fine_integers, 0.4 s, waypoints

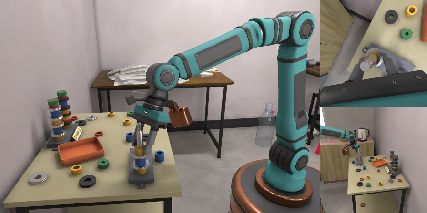R 730 342 110, 29 29 -91, 71 -71 0, 46. Camera 668 1002 489, 1 -94 -35, -100 0 -1
73040,34164,10980,-27034,-11232,-5755,4557

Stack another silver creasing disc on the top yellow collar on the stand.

75508,34305,17790,-27027,-11221,-5766,6557
